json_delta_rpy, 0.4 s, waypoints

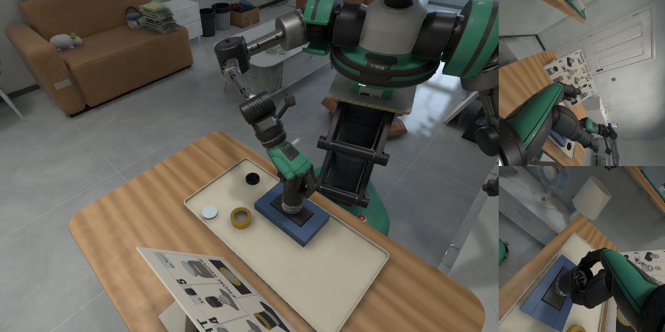R 546 -103 136, -1 0 -100, 26 97 0, 49, tips 15 15 124, 24 79 125, 7 79 125, -10 40 63, -21 39 56. L 495 239 334, 12 -98 17, -95 -6 32, 96, tips 15 12 123, 21 -106 124, 4 -106 125, -13 -107 122, -28 -104 102. Base. Camera 991 10 667, -62 -33 -71, -44 90 -3

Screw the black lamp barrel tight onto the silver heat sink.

{"right": {"position": {"x": -0.9, "y": 0.2, "z": -1.3}, "rotation": {"roll": -0.2, "pitch": 0.1, "yaw": -45.6}, "grip": 0.36, "thumb": {"thumb_x": 2.2, "thumb_y": 17.5, "thumb_z": -1.9}, "index": {"index_x": -1.3, "index_y": -10.0, "index_z": -1.0}, "middle": {"middle_x": -1.1, "middle_y": -10.1, "middle_z": -2.0}, "ring": {"ring_x": 0.0, "ring_y": 0.0, "ring_z": -4.0}, "little": {"little_x": 0.0, "little_y": 0.8, "little_z": -3.5}}, "left": {"position": {"x": 0.4, "y": 0.3, "z": -0.2}}, "base": {"forward": -0.2, "left": 0.0, "turn_left": 0.0}}
